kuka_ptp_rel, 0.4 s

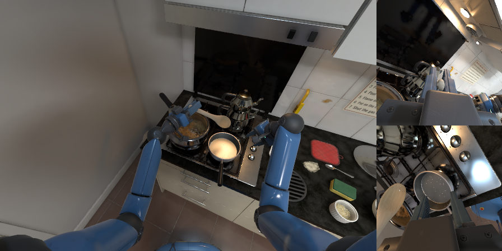R joints 18 17 110 19 -109 43, 557 -301 279, 36 21 -91, -71 -57 -41, 42. L joints -13 12 99 68 -36 -32, 649 -36 408, 70 -71 9, -66 -58 48, 14. Torso joints 839. Base. Head 0 50. Camera 107 0 911, 64 0 -77, 0 -100 0

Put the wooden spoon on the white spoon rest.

R: PTP_REL {A1 -2.22, A2 -0.92, A3 8.04, A4 4.42, A5 1.71, A6 16.04}
L: PTP_REL {A1 -9.70, A2 -1.24, A3 -9.17, A4 31.20, A5 13.53, A6 -30.03}
L: GRIP(0.2)
